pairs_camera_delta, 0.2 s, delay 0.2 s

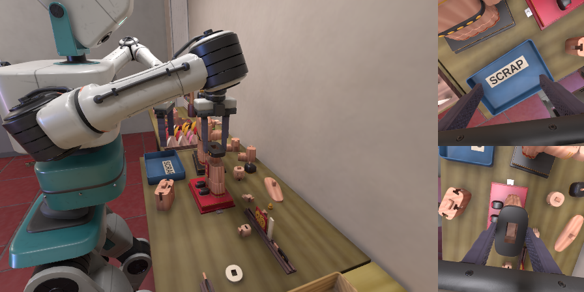R -14 4 783, -2 91 41, 94 -13 33, 55. L -214 -33 952, -2 91 41, -6 41 -91, 110. Base. Camera 518, 1 -91 -41

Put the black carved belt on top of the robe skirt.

R: position x=+0 y=+11 z=+5 rotation rx=+0.0 ry=-0.6 rz=-0.3 grip=-10 | L: position x=+0 y=+0 z=+0 | base forward=+0 left=+0 turn_left=+0.0
